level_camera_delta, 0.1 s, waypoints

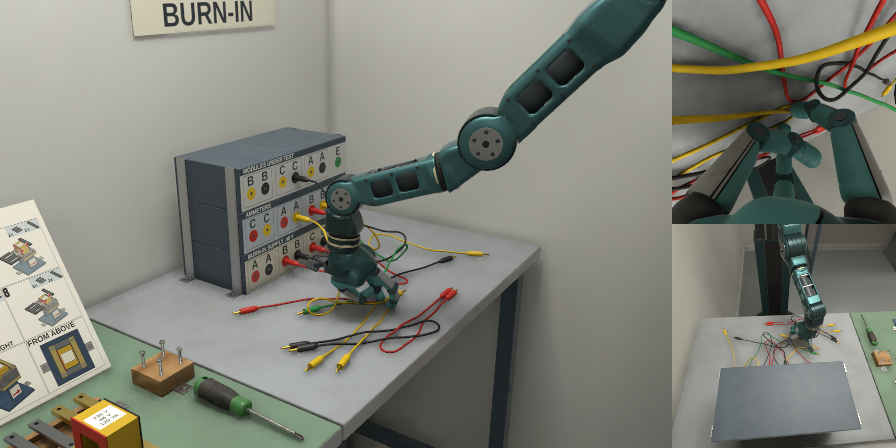R 81 580 1176, 50 82 29, 71 -58 41, 29, tips 0 30 107, 15 9 152, -18 10 153. Base. Camera 1441, 0 34 94, 100 1 0

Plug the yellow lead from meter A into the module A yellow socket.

R500501501500500500499t500500500i501501500m501500500 B500500500
